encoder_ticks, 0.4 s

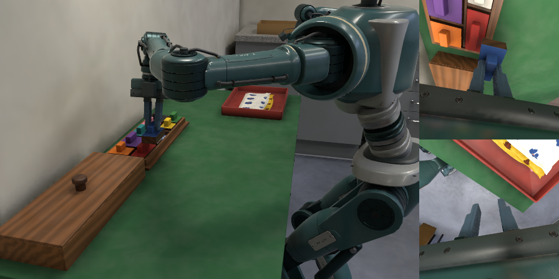R joints 93 82 -85 130 -84 96 -21, 328 -324 140, 0 0 -100, 93 -36 0, 31. L joints 88 61 -87 102 83 -105 -28, 435 361 112, -10 23 -97, -92 -38 1, 15. Torso joints 315. Base. Camera -250 1059 490, 54 -75 -40, -81 -58 0
3103,2981,1084,3522,1087,3136,1806,31,3048,2747,1063,3208,2990,854,1729,15,315,0,0,2048

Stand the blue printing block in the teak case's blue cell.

3106,2981,1086,3521,1091,3139,1805,31,3061,2563,1051,3073,3000,849,1774,0,313,0,0,2048
